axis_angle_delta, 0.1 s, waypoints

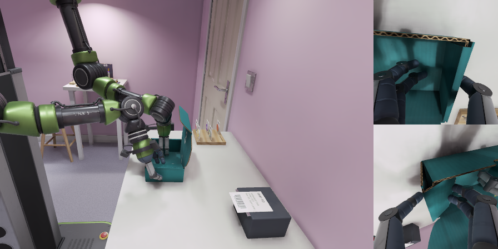R 451 -96 873, 43 26 -86, 0 96 29, 51, tips 0 -33 145, 12 39 146, -12 31 147. L 471 89 839, 5 3 -100, 4 100 4, 47, tips 0 32 145, 12 -40 144, -12 -23 146. Base. Camera 455 -699 1304, 12 91 -39, 99 -10 7

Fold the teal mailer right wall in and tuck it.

right position: 0.2 -0.4 -2.2; rotation: -0.82 0.38 -0.44 1.7; gripper: 3.7; thumb: 0.0 -0.1 0.0; index: 0.0 -1.3 0.0; middle: 0.0 -0.7 -0.1
left position: -0.3 0.4 -1.2; rotation: 0.97 -0.21 -0.15 1.8; gripper: 3.1; thumb: 0.0 -0.4 -0.1; index: 0.0 0.9 0.2; middle: 0.0 -0.1 0.0
base: 0.0 0.0 0.0
